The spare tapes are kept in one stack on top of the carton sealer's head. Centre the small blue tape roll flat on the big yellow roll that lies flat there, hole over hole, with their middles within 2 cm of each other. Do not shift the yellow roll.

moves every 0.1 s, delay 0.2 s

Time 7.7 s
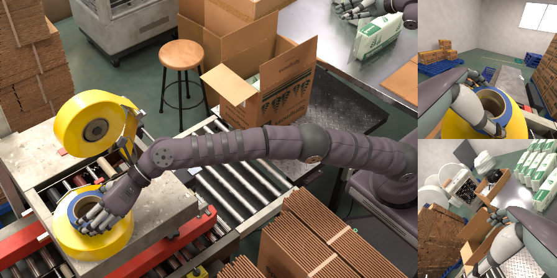C547 R611737614408539495511536593114t515476637i521609641m504609641r487610636l472611618e724684529 L423765435427568511525511596100t515515640i521404641m503397641r487399636l473401620e562726456

hold
hold
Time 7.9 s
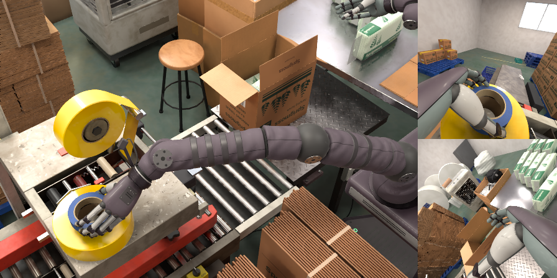C547 R611737614408539495511536593114t515476637i521609641m504609641r487610636l472611618e724684529 L423767435427568511525511596100t515515640i521404641m503397641r487399636l473401620e561726456

hold
L502501500t499485503i500507500m501507500r500504501
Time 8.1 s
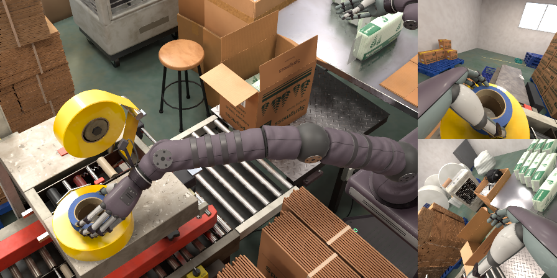C547 R611737614408539495511536593114t515476637i521609641m504609641r487610636l472611618e724684529 L423767435427568511525511596100t515515640i521404641m503397641r487399636l473401620e561726456

L502501500500500500500t500495501i500502500m500502500r500501500
Lt500501500i500499500m500499500r500499500l500499500
L503499500t500503500i499497500m499497500r500497500l500497500
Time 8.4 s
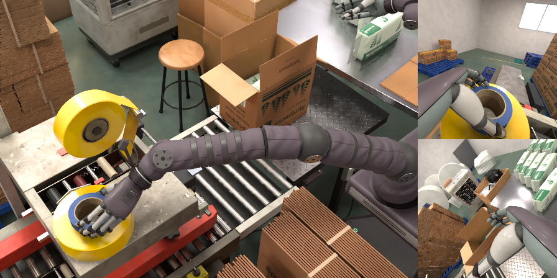C547 R611737614408539495511536593114t515476637i521609641m504609641r487610636l472611618e724684529 L423767435427568511525511596100t515516640i522404641m504397641r487399636l473401620e561726456

L507496499t500504499i499494500m500495500r500495500l500495500
L512491497t499508497i499487500m500495500r500491500l500492499
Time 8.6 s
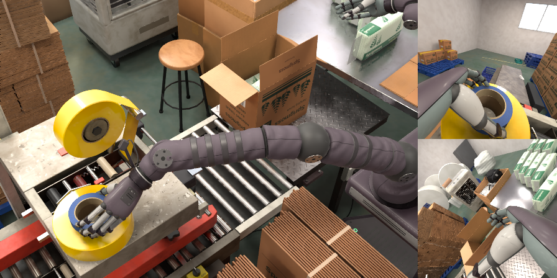C547 R611737614408539495511536593114t515476637i521609641m504609641r487610636l472611618e724684529 L423768435427568511525512596102t516517639i522404641m504396641r487398636l473401620e561725456

L520483494t499506498i499486499r500494500
L528474492m500499500
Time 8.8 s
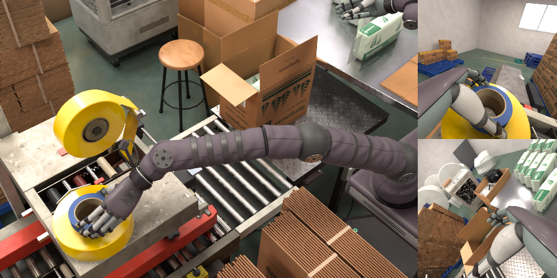C547 R611737614408539495511536593114t515476637i521609641m504609641r487610636l472611618e724684529 L423768435427568511525511596107t516519639i522401641m503393641r487395636l473397620e562725456

L538466491501500502500i500499500l500498499
L545460489501500504500i500502500l500497499
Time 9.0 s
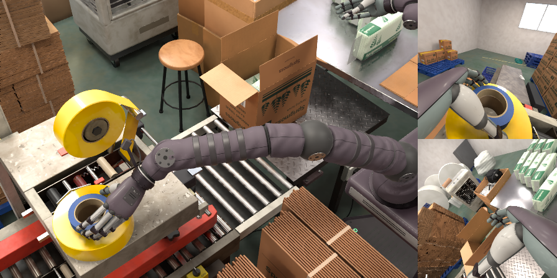C547 R611737614408539495511536593114t515476637i521609641m504609641r487610636l472611618e724684529 L426766434427568511525511596114t515524637i521391641m504390641r487390636l472392619e564722456

L547457489501501505500i500503500
L545458489501501505500
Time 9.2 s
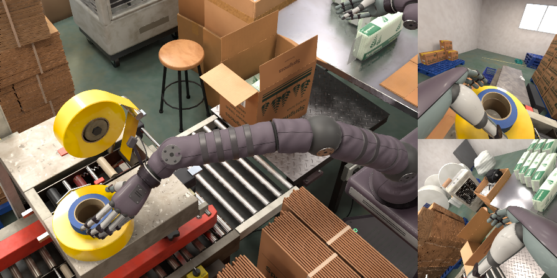C547 R611737614408539495511536593114t515476637i521609641m504609641r487610636l472611618e724684529 L430762433427567511524511596114t515525637i521388640m504390641r487390636l472391619e569716455

L538464491501501504500
L530471493501501504500
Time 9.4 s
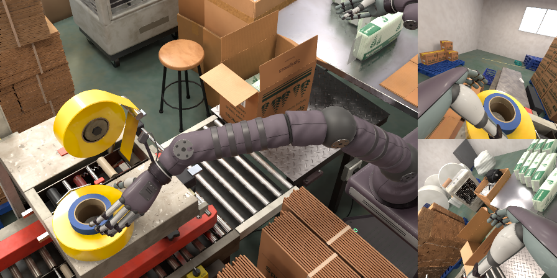C547 R611737614408539495511536593114t515476637i521609641m504609641r487610636l472611618e724684529 L437755431425565511524511596114t515525637i521390641m504390641r487390636l472389618e576708454

L520481495
hold
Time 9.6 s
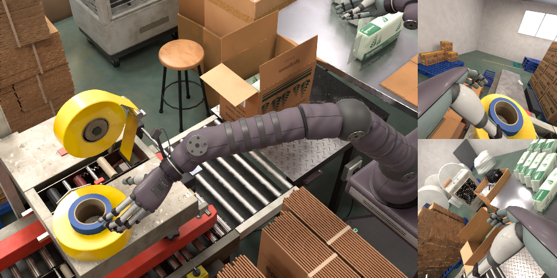C547 R611737614408539495511536593114t515476637i521609641m504609641r487610636l472611618e724684529 L444749430423563512525512596114t515525637i521391640m504390641r487390636l472390619e583703454

hold
hold
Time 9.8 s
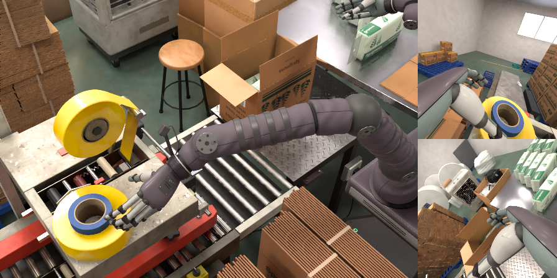C547 R611737614408539495511536593114t515476637i521609641m504609641r487610636l472611618e724684529 L447745429422561512525512596114t515525637i521391640m504390641r487390636l472390619e587700454

hold
hold
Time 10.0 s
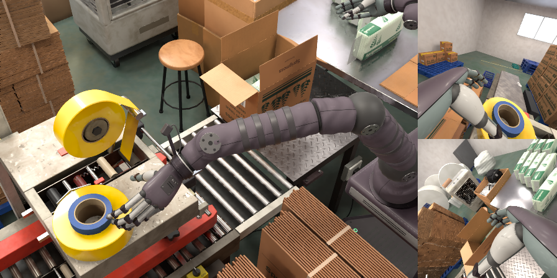C547 R611737614408539495511536593114t515476637i521609641m504609641r487610636l472611618e724684529 L448744428422561513525512596114t515525637i521391640m504390641r487390636l472390619e588699454

hold
hold
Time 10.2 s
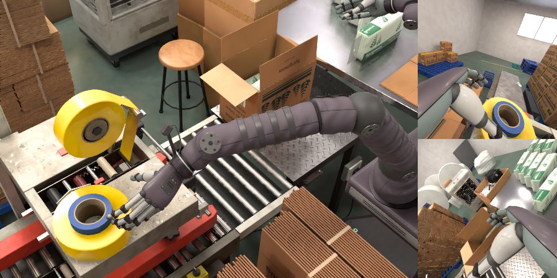C547 R611737614408539495511536593114t515476637i521609641m504609641r487610636l472611618e724684529 L448744428422561513525512596114t515525637i521391640m504390641r487390636l472390619e588699454

hold
hold
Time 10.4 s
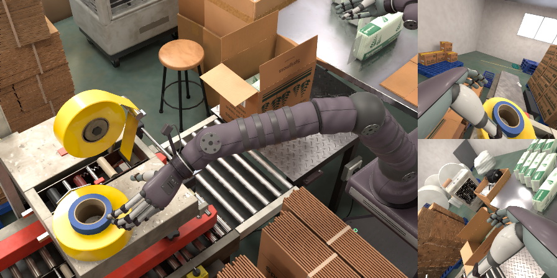C547 R611737614408539495511536593114t515476637i521609641m504609641r487610636l472611618e724684529 L448744428422561513525512596114t515525637i521391640m504390641r487390636l472390619e588699454

hold
hold
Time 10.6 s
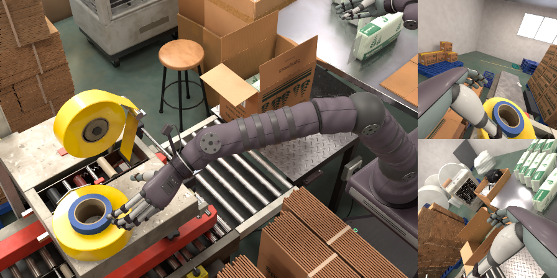C547 R611737614408539495511536593114t515476637i521609641m504609641r487610636l472611618e724684529 L448744428422561513525512596114t515525637i521391640m504390641r487390636l472390619e588699454

hold
hold
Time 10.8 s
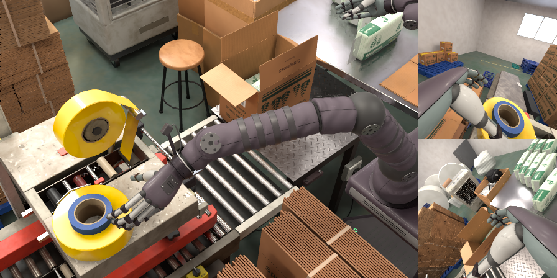C547 R611737614408539495511536593114t515476637i521609641m504609641r487610636l472611618e724684529 L448744428422561513525512596114t515525637i521391640m504390641r487390636l472390619e588699454

done
